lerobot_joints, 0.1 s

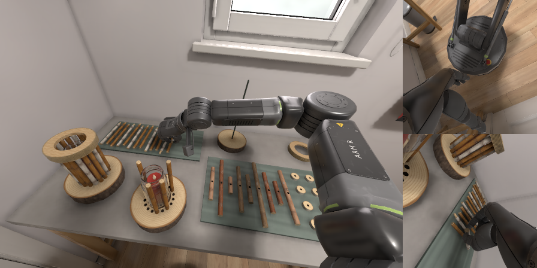R joints 111 44 -104 108 68 -47 5, 569 -121 874, 37 -20 -91, 47 88 0, 2, tips 15 34 124, 16 58 125, 6 43 72, -10 41 64, -22 40 58. L joints 12 62 -43 138 51 -85 -54, 220 262 639, 16 45 -88, 38 79 48, 96, tips 15 12 123, 21 -106 124, 4 -106 125, -13 -107 122, -28 -104 102. Torso joints 180. Base. Head -24 32. Camera 158 -36 1270, 67 -35 -65, -40 -91 7
{"right_j1.pos": 111.3, "right_j2.pos": 44.2, "right_j3.pos": -103.6, "right_j4.pos": 108.1, "right_j5.pos": 67.8, "right_j6.pos": -46.6, "right_j7.pos": 5.3, "right_grip.pos": 2, "right_thumb_x.pos": 14.8, "right_thumb_y.pos": 34.1, "right_thumb_z.pos": 124.3, "right_index_x.pos": 15.8, "right_index_y.pos": 58.2, "right_index_z.pos": 125.4, "right_middle_x.pos": 6.5, "right_middle_y.pos": 43.4, "right_middle_z.pos": 71.9, "right_ring_x.pos": -9.7, "right_ring_y.pos": 40.7, "right_ring_z.pos": 64.2, "right_little_x.pos": -21.7, "right_little_y.pos": 39.7, "right_little_z.pos": 57.5, "left_j1.pos": 12.0, "left_j2.pos": 61.8, "left_j3.pos": -42.9, "left_j4.pos": 137.6, "left_j5.pos": 50.6, "left_j6.pos": -85.1, "left_j7.pos": -54.1, "left_grip.pos": 100, "left_thumb_x.pos": 15.1, "left_thumb_y.pos": 12.0, "left_thumb_z.pos": 123.1, "left_index_x.pos": 21.1, "left_index_y.pos": -105.7, "left_index_z.pos": 124.2, "left_middle_x.pos": 4.0, "left_middle_y.pos": -106.2, "left_middle_z.pos": 125.3, "left_ring_x.pos": -12.5, "left_ring_y.pos": -106.9, "left_ring_z.pos": 121.5, "left_little_x.pos": -28.1, "left_little_y.pos": -104.4, "left_little_z.pos": 102.2, "t1.pos": 180.2, "forward.pos": 0.0, "left.pos": 0.0, "turn_left.pos": 0.0, "pan.pos": -24.2, "tilt.pos": 32.0}

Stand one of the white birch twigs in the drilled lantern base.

{"right_j1.pos": 112.9, "right_j2.pos": 44.2, "right_j3.pos": -103.8, "right_j4.pos": 108.7, "right_j5.pos": 64.7, "right_j6.pos": -47.5, "right_j7.pos": 6.1, "right_grip.pos": 0, "right_thumb_x.pos": 15.0, "right_thumb_y.pos": 36.4, "right_thumb_z.pos": 123.7, "right_index_x.pos": 16.4, "right_index_y.pos": 55.9, "right_index_z.pos": 125.6, "right_middle_x.pos": 6.4, "right_middle_y.pos": 43.3, "right_middle_z.pos": 72.2, "right_ring_x.pos": -9.8, "right_ring_y.pos": 40.8, "right_ring_z.pos": 64.6, "right_little_x.pos": -21.5, "right_little_y.pos": 39.8, "right_little_z.pos": 57.4, "left_j1.pos": 12.1, "left_j2.pos": 61.9, "left_j3.pos": -42.8, "left_j4.pos": 137.8, "left_j5.pos": 50.7, "left_j6.pos": -85.2, "left_j7.pos": -54.0, "left_grip.pos": 100, "left_thumb_x.pos": 15.1, "left_thumb_y.pos": 12.0, "left_thumb_z.pos": 123.1, "left_index_x.pos": 21.1, "left_index_y.pos": -105.6, "left_index_z.pos": 124.2, "left_middle_x.pos": 4.0, "left_middle_y.pos": -106.2, "left_middle_z.pos": 125.3, "left_ring_x.pos": -12.5, "left_ring_y.pos": -106.9, "left_ring_z.pos": 121.5, "left_little_x.pos": -28.1, "left_little_y.pos": -104.4, "left_little_z.pos": 102.2, "t1.pos": 179.5, "forward.pos": -0.1, "left.pos": 0.1, "turn_left.pos": 0.0, "pan.pos": -24.2, "tilt.pos": 32.0}
